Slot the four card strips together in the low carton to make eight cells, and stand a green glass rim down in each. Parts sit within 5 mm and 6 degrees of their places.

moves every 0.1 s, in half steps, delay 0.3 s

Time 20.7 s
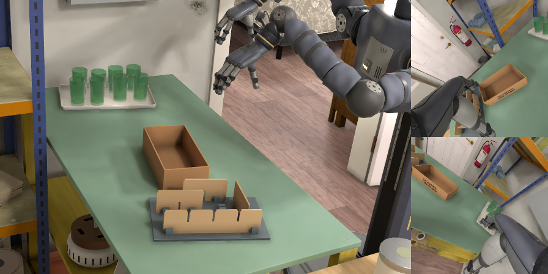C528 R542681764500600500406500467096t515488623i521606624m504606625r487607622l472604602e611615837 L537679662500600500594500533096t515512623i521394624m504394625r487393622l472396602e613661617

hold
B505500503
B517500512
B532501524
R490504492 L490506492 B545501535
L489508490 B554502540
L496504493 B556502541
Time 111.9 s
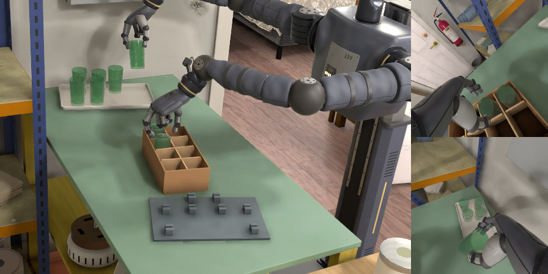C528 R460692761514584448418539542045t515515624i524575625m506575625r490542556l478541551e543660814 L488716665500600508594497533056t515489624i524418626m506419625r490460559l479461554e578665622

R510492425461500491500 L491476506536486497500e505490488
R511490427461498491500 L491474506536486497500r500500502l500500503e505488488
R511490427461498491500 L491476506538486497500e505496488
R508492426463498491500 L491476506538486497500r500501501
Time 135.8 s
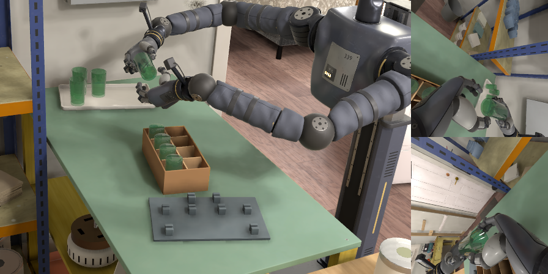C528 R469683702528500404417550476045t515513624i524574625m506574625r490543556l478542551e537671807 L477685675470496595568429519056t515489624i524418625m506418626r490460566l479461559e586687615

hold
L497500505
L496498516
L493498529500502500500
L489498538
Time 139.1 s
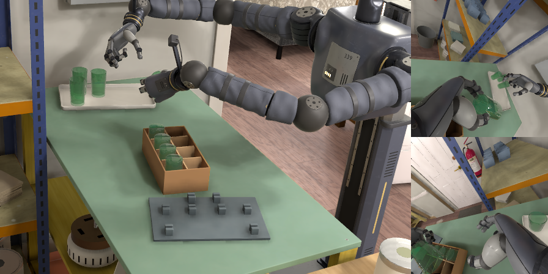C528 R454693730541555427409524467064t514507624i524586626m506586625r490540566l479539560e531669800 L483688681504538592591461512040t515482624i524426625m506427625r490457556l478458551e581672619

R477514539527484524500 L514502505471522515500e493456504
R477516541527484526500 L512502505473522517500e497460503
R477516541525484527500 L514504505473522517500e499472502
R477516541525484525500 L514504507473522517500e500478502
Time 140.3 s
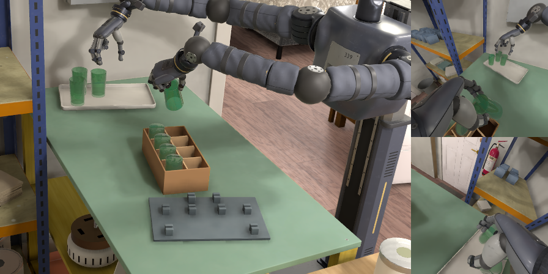C528 R437705758512598485420501441064t514507624i524586626m506586625r490540566l479539560e527666795 L492692683517588545597495475040t515482624i524426625m506427625r490457556l478458551e579655620

R478518543527484526500 L516506506471522517500
R479518540525484527500 L516504506473522517500
R482526535522486521500 L516506506475522516500
R486536526516490517500 L516512506475522514500
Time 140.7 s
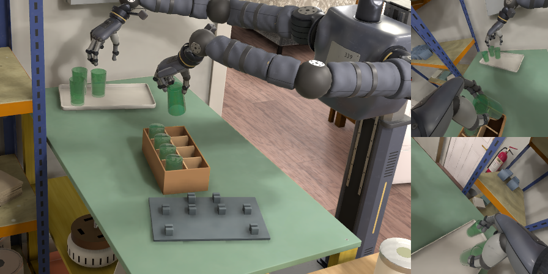C528 R432709768494600505427499431064t514507624i524586626m506586625r490540566l479539560e528667796 L495694684511597523591499459040t515482624i524426625m506427625r490457556l478458551e579652620

R492538516511494510500 L514518505480516511500
R498528507 L507530504489508507500
R500514500 L504530499
R501506498 L501516498
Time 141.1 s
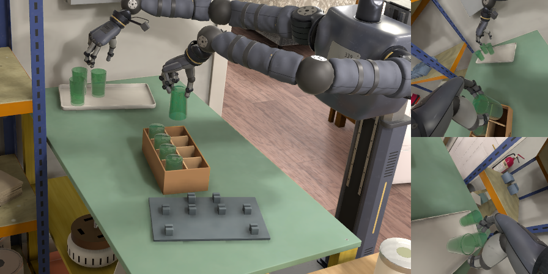C528 R427716775479596518434500425064t514507624i524586626m506586625r490540566l479539560e529669798 L498696684502600503583500445040t515482624i524426625m506427625r490457556l478458551e580649620

hold
L500500502
L500500502
hold
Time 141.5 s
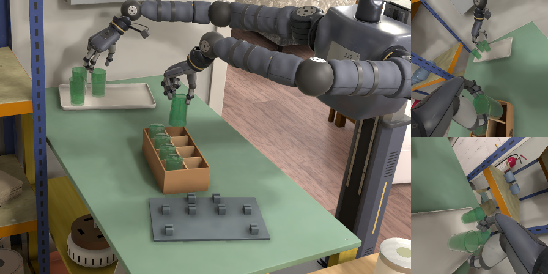C528 R427719776478596519435500424064t514507624i524586626m506586625r490540566l479539560e529670798 L498701684500600500582500443040t515482624i524426625m506427625r490457556l478458551e580651619

hold
R500510500 L500510500502502500500
R500522500 L500520500504502499500
R500536500 L500530500
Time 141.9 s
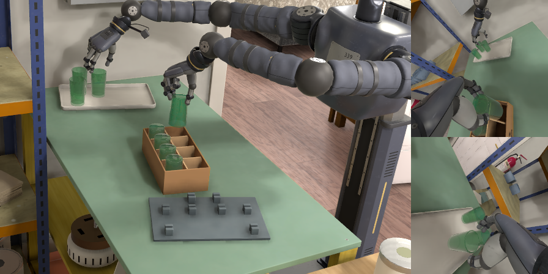C528 R427719776478596519435500424064t514507624i524586626m506586625r490540566l479539560e529670798 L498701684500600500582500443040t515482624i524426625m506427625r490457556l478458551e580651619

R500540498t501504500i500497500m500496500 L500532500e500532498
R500528498500498500500t501505500i500496500m500495500e499508496 L500528500e496532499
R500512500m500495500 L500518500
R500498500500500502500t500504500i500496500m500495500 L500506500
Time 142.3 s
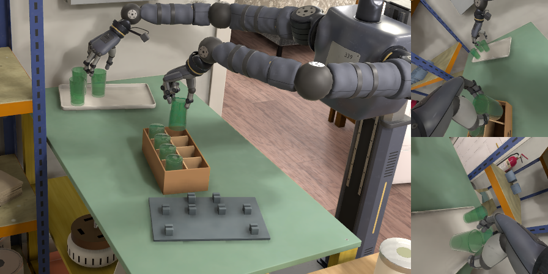C528 R427724776478596519435500424063t515507624i524586626m506585625r490540566l479539560e529673797 L498706684500600502582501443040t515482624i524426625m506427625r490457556l478458551e580656619

Rt500504500i500496500m500495500
Rt500504500i500495500m500495500
Rt500504500i500495500m500495500
Rt500499500i500495500m501500500 L500502500
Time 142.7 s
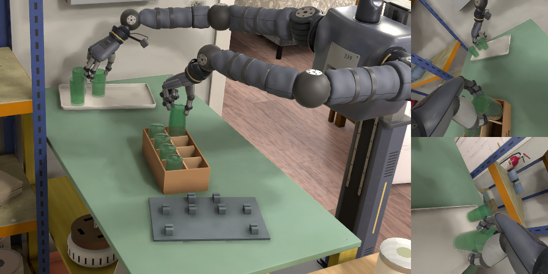C528 R427727776477596519435500424054t515512624i524582626m506580626r490540566l479539560e529673797 L498710684500600502582501443040t515482624i524426625m506427625r490457556l478458551e579659619

R502494500t500503499i500498499m500498499 L502520500
R502486500t500512498i500496499m500495498r500500498l500501498 L502542500
R500466500t501521497i499493499m500491498r500500497l501500497 L502560500
R500444500t501521497i499491499m500490498l501500497 L500566500e503556503
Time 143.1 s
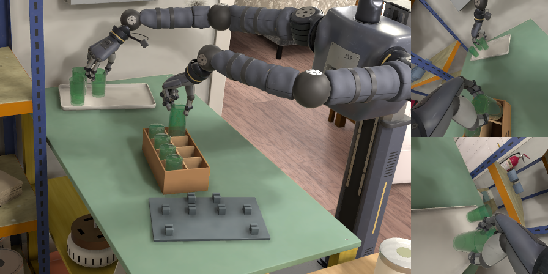C528 R427727776477595519435500424048t515513625i524577626m506576626r490540566l479539560e529672797 L498710685500600502582501443040t515482624i524426625m506427625r490457556l478458551e579659619

R502416500t501521496i499489498m500489497r500500497l501501497 L502552500
R504396499t501520497i499488498m500488497r500500497l501500498 L502532500
R507396494495502497500l500500498
R513412486490506492500r500500497l500500498 L502502500t502485497i499508498m500507498
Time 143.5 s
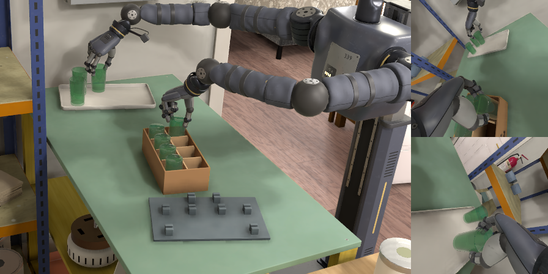C528 R427718776477595519435500424046t516516624i524577625m506576625r490540563l479539557e529669798 L498724685501600502582500443040t515482624i524426625m506427625r490457556l478458551e580669620

R524440471483510488500 Lt501495500i500503500m500502500
R534462461478514485500t501521496i499490498m500490497r500501497l500501498 L500500498t500501500i500499500m500499500
R539472457473518482500 Lt500502500i500498500m500498500
R541476457470518481500 L500494500t500503500i500497500m500497500
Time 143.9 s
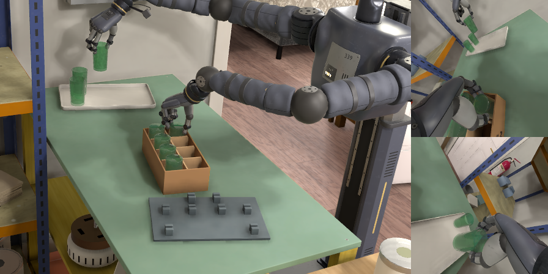C528 R429700774480597516433499425045t515515624i524576625m506575625r491540560l479540554e529664798 L498726685500600502582501443040t515482624i524427625m506427625r490457556l478458551e580670620

R542480455470518481500r499501499l500501499e514492521 L500472500t500504500i500496500m500496500
R543480456470518481500 L500448500502498500500t500505500i500494500m500494500r500502504l501502502
R543478456470518481500 L497440497511494493500t500503500l500501503
R542478455470518481500r500501499l500501499 L495444497519488487500r500502507l501502506
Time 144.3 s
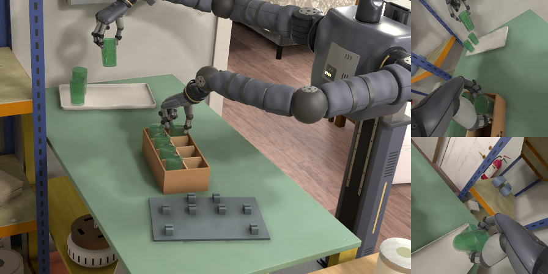C528 R437693765493600499425494435045t515515624i524576625m507575625r491541557l479540552e531663801 L498725684500600502582501443045t515484624i524424625m506424625r490457556l478458551e580670620

R542480455470518481500 L493456496525484484500r500500504l500501504
R542482455470518481500 L490466494529482483500r500500502
R543480456469518481500 L490470494531482482500r500500502l500500502
R542480455469518481500 L492470494531482482500
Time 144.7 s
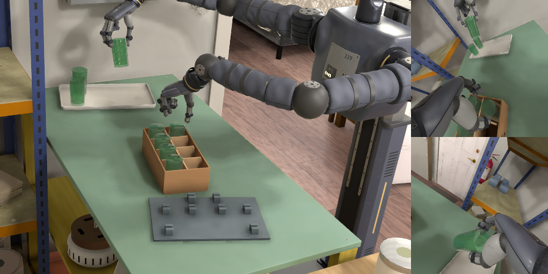C528 R448688753507597475414493449045t515515624i524576625m507575625r490542556l478542551e536662807 L498713685506599512585501448055t515489624i524418625m506418625r490459561l479460556e580666619

R545480456470518481500 L492470494529482483500r500500502
R545482456470518481500 L490470494529482483500r500500502l500500501e503500497
R544482454470518481500 L493472496531482482500
R544482454470518479500 L492472494531482482500r500501501l501500501
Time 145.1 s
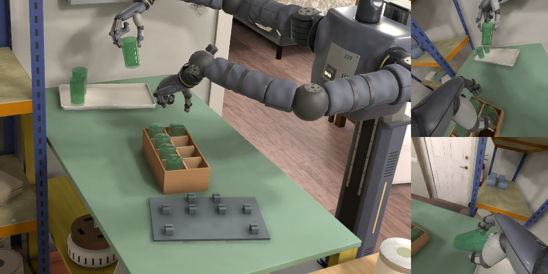C528 R457684742515587453408495462045t515515624i524576625m507575625r490542556l478542551e541662812 L496706684516592535592499460055t515489624i524418625m506418625r490459564l478460558e580668619

R544482454470518481500 L492472494528482481500
R544482454469518481500 L493472496528482481500
R545482456470518481500 L493472498531480482500
R545482456470516481500 L493472496531480482500
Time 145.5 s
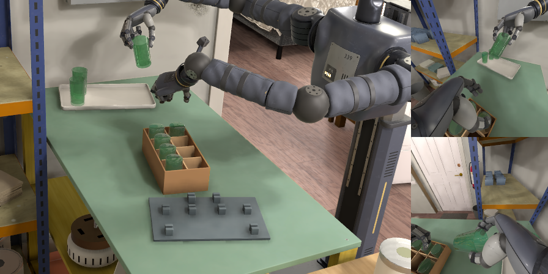C528 R467679732519572433403503476045t515515624i524576625m507575625r490542556l478542551e546661817 L494699684521580557596494472055t515489624i524418625m506418625r490460566l479461559e580669618

R546482454470516481500 L494472493529482483500
R546484454470518481500 L495472495529482483500
R544484454470518481500t502522496i498490499r500501500 L495474495531482482500
R541484457473516482500 L495472497531482482500
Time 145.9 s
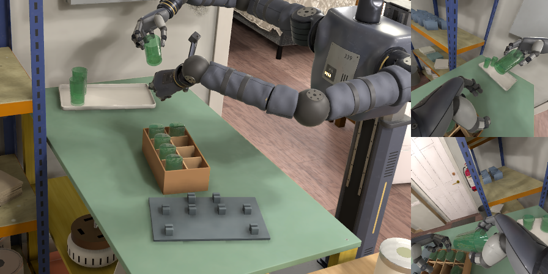C528 R476675721518552417402512487045t515515624i524576625m507575625r490542556l478542551e551659820 L493692684522562576598485484055t515489624i524418625m506418625r490460566l479460559e581672617

R531490468480512486500 L495474497531482482500
R518494481488506493500 L493472498531482482500e509506487
R508496492493502498500 L493474498528482481500
R502498500 L496474499528482481500
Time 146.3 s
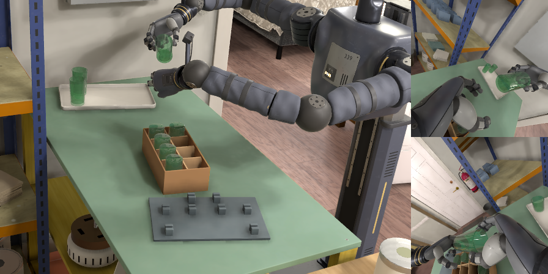C528 R485671712512532406403524495045t515515624i524576626m507575625r490543556l478542551e553659821 L491686684518540590596475492055t515489624i524418625m506418625r490460566l479460559e583675615

L498474499531482482500
L495474497531482482500
L496472499529482483500
L498474500527484483500
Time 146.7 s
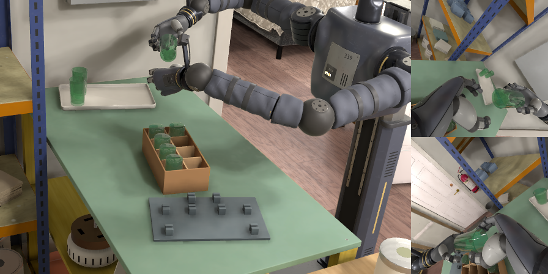C528 R487670710511528405403525496045t515515624i524576626m506575625r490543556l478542551e553658821 L490680683510521597593464498055t515489624i524418625m506418625r490460566l479460559e584676613

L498484500518488489500
L498492500511494495500
L500496500
hold
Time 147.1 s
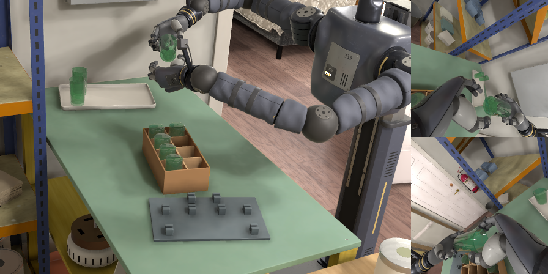C528 R487670710511528405403525496045t515515624i524576626m506575625r490543556l478542551e553658821 L488673683497497600587451501055t515489624i524418625m506418625r490460566l479460559e587679610

hold
hold
L500498510
L500498525
L499498537502498500500
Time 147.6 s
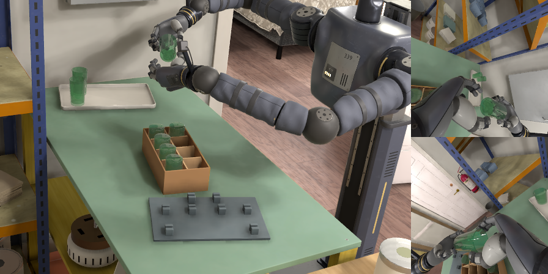C528 R487670710511528405403525496045t515515624i524576626m506575625r490543556l478542551e553658821 L488672683496494600587450501055t515489624i524418625m506418625r490460566l479460559e587679610

L499498539t500495500i499504500m500504500
L500498527i499505500m500505500
L501498512t500495500i500505500m500505500
Lt500496500i500505500m500505500
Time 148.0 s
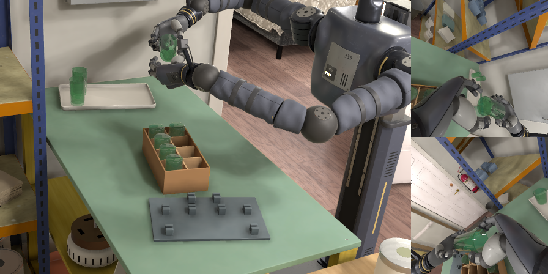C528 R487670710511528405403525496045t515515624i524576626m506575625r490543556l478542551e553658821 L488672689495493600587450501055t515489624i524418625m506418625r490460566l479460559e585679613

L500500500t500496500i500505500m500505500
Lt500501500i500505500m500505500
Lt500497500i500501500m500501500
Lt501488498i499503499m500504498r500499498l500500499
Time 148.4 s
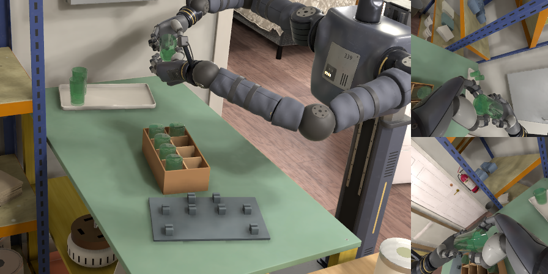C528 R487670710511528405403525496045t516515624i524576626m506575625r490543556l478542551e553658821 L488672691495493600587450501044t515484624i524425625m506425625r490460566l479460559e585679613

Rt502516498i499492499m500493499 Lt502480497i499506499m500506498r500500497l500500497
Rt500505500i500497500m500497500 Lt502479495i499509498m500509497r500500497
Rt500499500i500501500m500501500 Lt501479496i499511498m500510497r500500497l501500497
R500500502t499498500i500502500m500502500 Lm500511497r500500497
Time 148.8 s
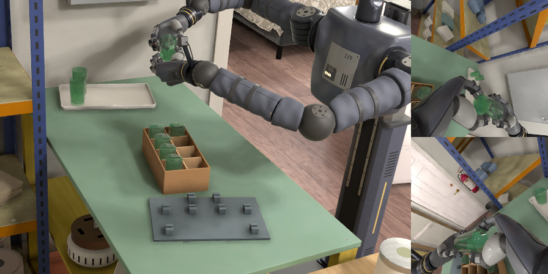C528 R487670710511528405403525496045t516515625i524576626m506575625r490543556l478542551e553658821 L488672692495493600587450501041t515482624i523426625m506426625r490460564l479460558e585679613

R501500504t500497500i500503500m500503500 L501500498r500500497l501499498
R500498516502500500500t500496500i500504500m500504500 L501500489r500500497l500500498
R496498532504500501500t500493500i500508500m500509500r500498503l501498502 L503502481498502500500
R480506536512496505500t499495500r500498506l500499503 L505504478489508507500r500499497l500500498
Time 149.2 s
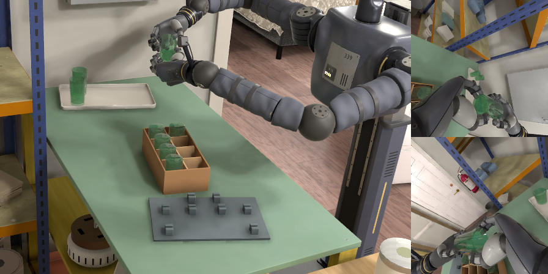C528 R487671710511528405403525496050t516513625i524578626m506577625r490543556l478542551e553658821 L488672692495493600587450501040t515481624i524426625m506426625r490460561l479460555e585679613

R465516533521490511500t499498500i500504500m500505500r500499504l500499504 L507508480478512512500
R455520528529488516500r500500503l500499503 L506510482473514515500
R450524525533486517500r500500502l501497504 L506512484469516516500t502480496r499499499l500499499e495472497
R450524523533486517500l501498503 L509512487469518516500
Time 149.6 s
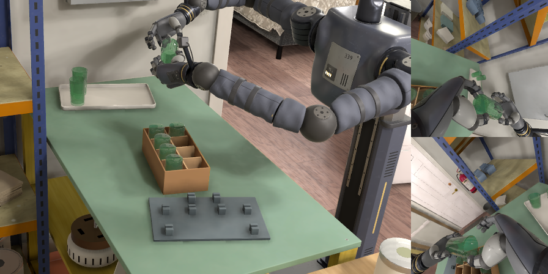C528 R483672718513537408403522495064t515507625i524586626m506586625r490541561l478541554e555658822 L489673687500501600589454501040t515481624i524426625m506427625r491459557l479460552e585678612

R452524522533486517500r500500502l501499503 L511512487469516516500
R452524522533488519500r500500502 L511512487469516516500r500498499l500499499
R452524522533488519500r500500502 L509512487467516516500
R452524522533486517500r500500502l500501501 L510512489467518516500
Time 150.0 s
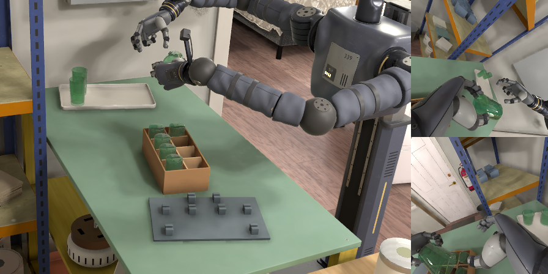C528 R472678723516559421401512489064t515507625i524586626m506586625r490541563l479538558e548661818 L491677684510524596594465499040t515482624i524426625m506427625r490459557l478459552e584673612

R452524522533486517500e467504473 L512512489469518516500
R452524522533488519500r500499501e471500474 L511512487469516516500
R452524522533488519500 L512512489469516516500
R454526522533486517500 L512512489467518516500
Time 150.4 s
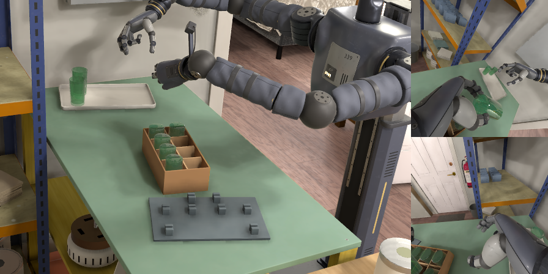C528 R461685729515579440402503480064t515507625i524586626m506586625r490541566l479539559e541663812 L493681681518548586597476494040t515482624i524426625m506427625r490457556l478458551e584668612

R454526522533486517500 L510512491467518518500
R451528520533486519500 L512512491469516516500
R453528520533488519500 L512512489469516516500
R455526519533488519500 L512514489469516516500e504476493
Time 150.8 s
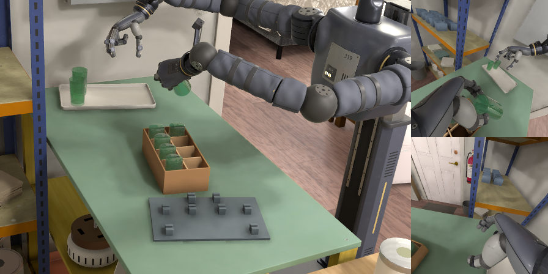C528 R452690734510591459404497471064t515507625i524586626m506586625r490540566l479539559e536663807 L496684678520567571598484487040t515482624i524426625m506427625r490457556l478458551e583665612

R454526522533486517500 L514514490469516516500
R454528522533486517500 L514514490469516516500
R454528522533488519500 L512514491469518516500
R454528522533488519500 L512514491467518516500
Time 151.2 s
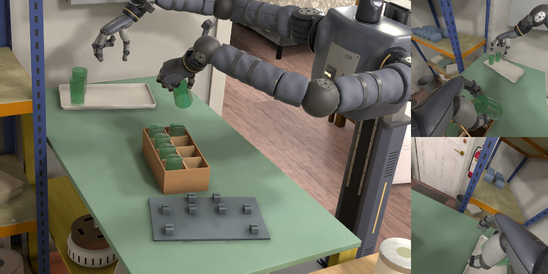C528 R440697740499599486409493459064t515507625i524586626m506586625r490540566l479539559e529664799 L498688675518586549597493477040t515482624i524426625m506427625r490457556l478458551e584660610

R454528522533486519500 L514516490467516516500
R456530521533486517500 L514516490469516516500
R456530521533486517500 L515516492469518516500
R454530522531486519500 L513518493471516515500
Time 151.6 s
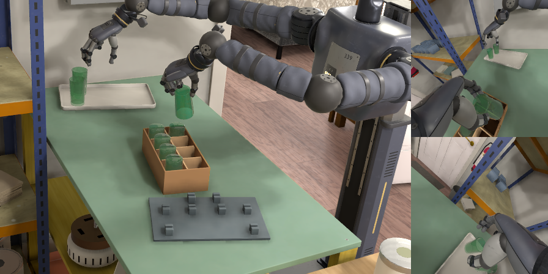C528 R431702745488599507414493450064t515507625i524586626m506586625r490540566l479539559e526665794 L500691673512595527594497467040t515482624i524426625m506427625r490457556l478458551e585657610

R454530522531486519500 L511522493477514514500e506486492
R458532521531488517500e487506472 L507530496485508508500
R461534518529488516500e487506472 L503534497
R474540513519492512500 L501524498498500500500
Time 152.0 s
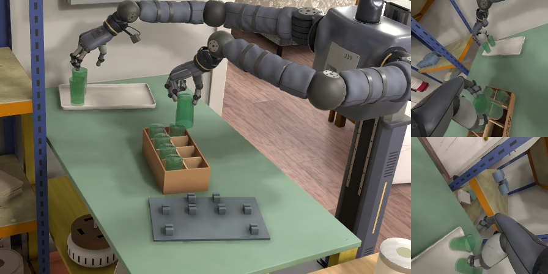C528 R420709751473592529421496439064t515507625i524586626m506586625r490540566l479539559e523667788 L503696670502600505590500456040t515482624i524426625m506427625r490457556l478458551e586654608

R489546507510496506500
R499530502
R500510500
hold
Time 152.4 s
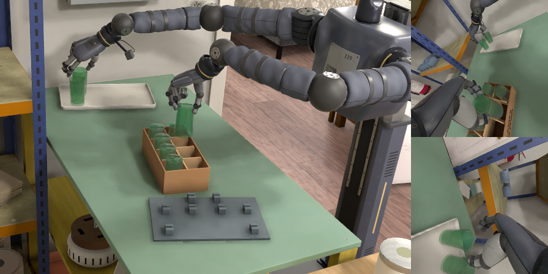C528 R413717755463583542425500433064t515507625i524586626m506586625r490540566l479539559e521669782 L503701669500600500589500454040t515482624i524426625m506427625r490457556l478458551e587655607

hold
hold
hold
hold
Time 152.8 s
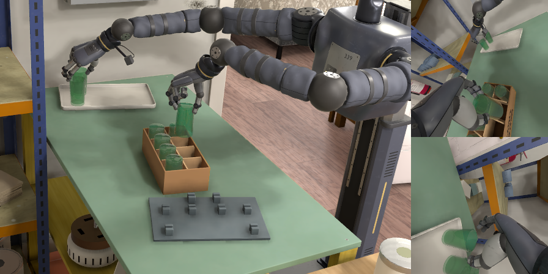C528 R412719755462582542426500433064t515507625i524586626m506586625r490540566l479539559e521671781 L503701669500600500589500454040t515482624i524426625m506427625r490457556l478458551e587655607

hold
Lt500480495
R502498500
hold
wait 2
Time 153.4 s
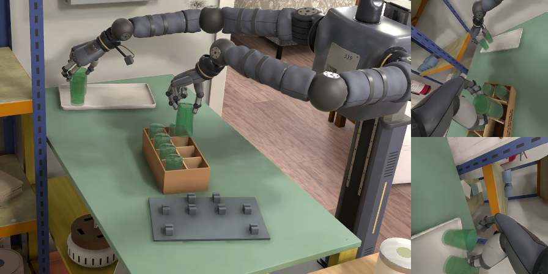C528 R413719755462582542426500433064t515507625i524586626m506586625r490540566l479539559e521671782 L503701669500600500589500454040t515482624i524426625m506427625r490457556l478458551e587655607

R500510500 L500510502502500500500
R500524500 L500522502502500501500
R500536500 L498530500
R500540500t500503500i500498500m500496500 L498532500
R500528500t500504500m500495500 L500528500
